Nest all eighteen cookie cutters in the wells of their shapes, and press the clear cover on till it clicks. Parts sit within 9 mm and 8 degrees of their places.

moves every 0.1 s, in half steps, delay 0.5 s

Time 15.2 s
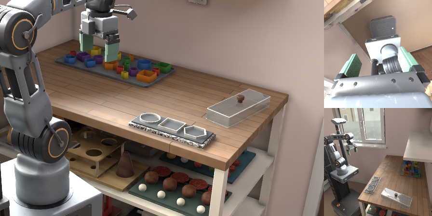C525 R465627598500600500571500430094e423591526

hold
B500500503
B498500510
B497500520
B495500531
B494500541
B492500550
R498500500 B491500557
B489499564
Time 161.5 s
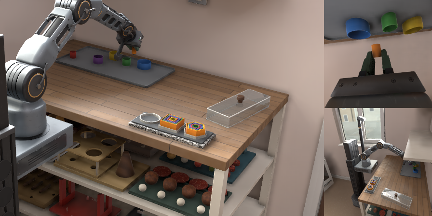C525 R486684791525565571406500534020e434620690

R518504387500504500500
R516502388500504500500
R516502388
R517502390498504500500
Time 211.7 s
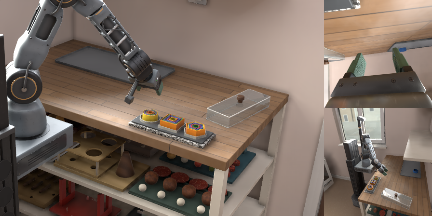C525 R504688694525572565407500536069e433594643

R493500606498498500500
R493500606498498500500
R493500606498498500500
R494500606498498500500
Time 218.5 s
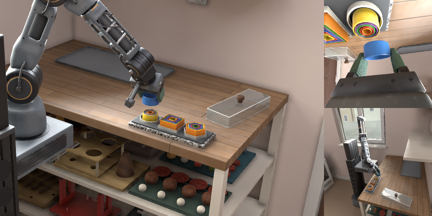C525 R505685665524579557408500539059e429591634

hold
R500506500
R500516500500502500500
R500526498
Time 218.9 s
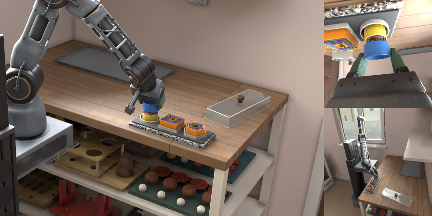C525 R506687660524579557408500538059e431592633

R500532500
R500534500
R500530500
R498522498
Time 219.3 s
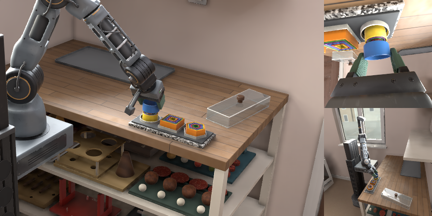C525 R506688659524579557408500539059e431592633

R500512500
R500504500
hold
hold
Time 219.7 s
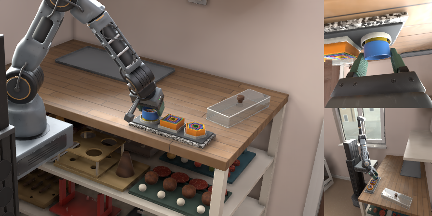C525 R506695659524579557408500539059e435594633

R500500500500500500510
R500500500500500500508
hold
hold
R500488500
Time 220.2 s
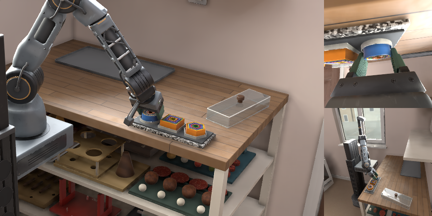C525 R506697659524579557408500539060e437595633

R500468500
R502454502497496497495
R507450503496492491500
R516454507490482484495
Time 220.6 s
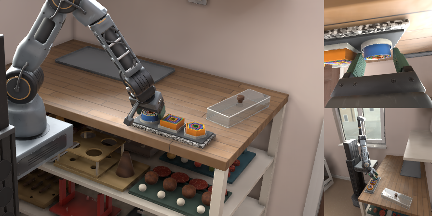C525 R506697659524579557408500539070e437595633

R523460509486470474500
R532468514481460467495
R536474515477454462500
R540482516475450458495
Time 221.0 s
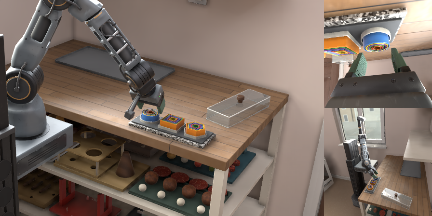C525 R506690659525579556407502538063e433593633

R540492516472450457500
R540498516470448457496
R538500516468448458500
R538500516467448460500
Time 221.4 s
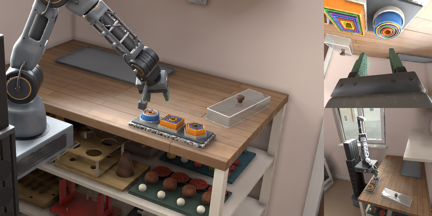C525 R511682662528580553404524514053e430592634

R540500516467448462500
R540500516467448462500
R540500516465448463500
R538498516464448465500
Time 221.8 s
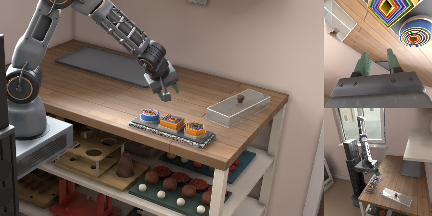C525 R520680665534581547419551471044e432593636

R538498516464446465500
R540500516462446467500
R540500516460448468500
R538500516460448468500
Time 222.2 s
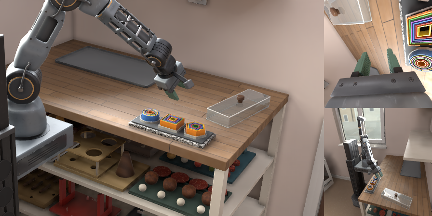C525 R529681668541582541454557432044e437595638

R538498516460448468500
R540500516459448470500
R540500516457450473500
R538498516457450473500
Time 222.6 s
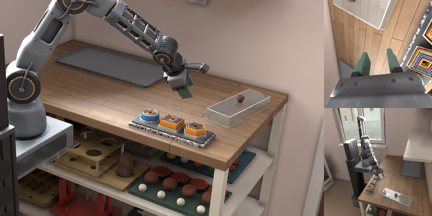C525 R537680672546582535499540408044e441597641

R539498518455450473500
R540500516453450473500
R540500516454450475500
R538498516454450477500
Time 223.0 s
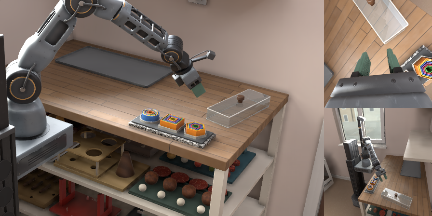C525 R546681675552580529541506409044e446600644

R538498516452450478500
R539500518450450478500
R539500518450452478500
R538498516451452480500
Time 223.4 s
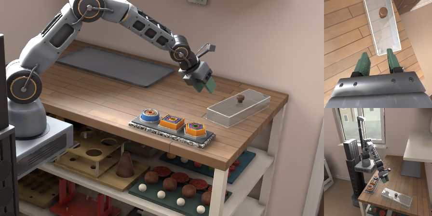C525 R554680678558578522568468434044e451604647

R538498516449454481500
R538500516447454481500
R538500516447454483500
R540498516446454485500
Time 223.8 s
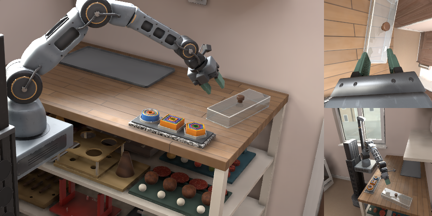C525 R562680682563576517578440480044e456609650

R540498516446456485500
R538500516444456486500
R538498516444456486500
R539498518442458486500
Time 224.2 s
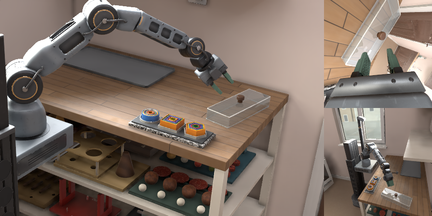C525 R571680685568572511567432531044e460615654

R540498516442458488500
R538500514445462492500
R531504512453468492500
R523508511464476494500
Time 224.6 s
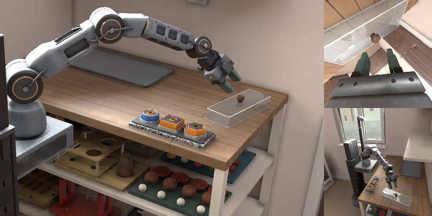C525 R579680688573568505543449575044e465624657

R516514507474484495500
R509514504485490497500
hold
R500500502
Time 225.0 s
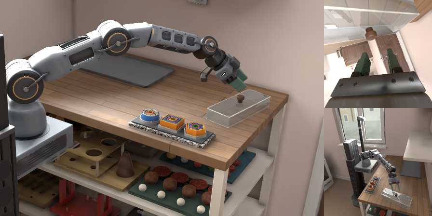C525 R587680692577564499515484598044e470635661

hold
hold
hold
R499508496
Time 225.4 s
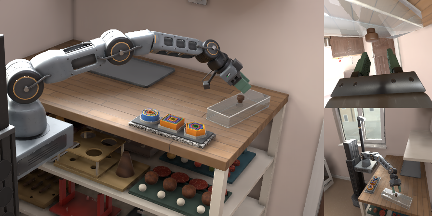C525 R590682693579562497503500600044e473643663

R499516494
R496518493
R496518493500498500500
R497530497
R500542498500500500460
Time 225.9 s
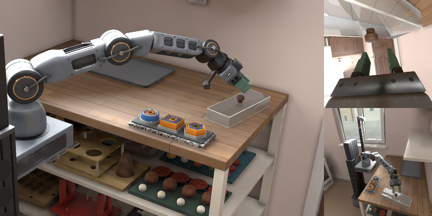C525 R590682693579562497504500600044e473643663

R500534500500500500460
R500516500500500500460
hold
R500502500500500500465
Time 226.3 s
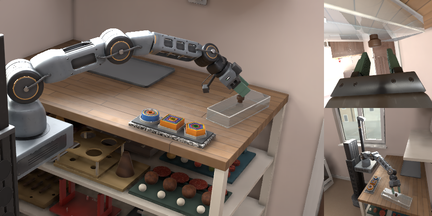C525 R590686692579561498503500600044e472642662

R500500500
hold
hold
hold
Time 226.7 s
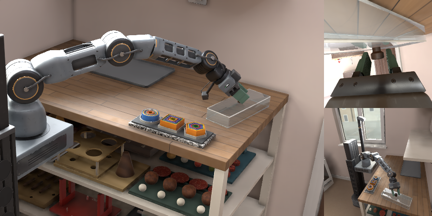C525 R590692691579561498503500600036e473644662

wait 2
R500478500
R498458498500502500500
R490444492500506500500
R480448484500512500500
R463454469500524500500
